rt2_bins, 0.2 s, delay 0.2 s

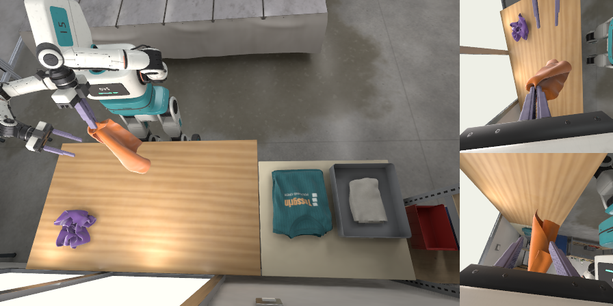R 426 -116 366, 16 85 -49, -99 14 -8, 69. L 431 115 582, 37 0 -93, -93 1 -37, 4. Base. Camera 844 684 1316, -36 -8 -93, 0 100 -8

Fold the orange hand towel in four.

0 128 127 126 128 128 128 118 137 130 127 137 128 107 246 128 128 128
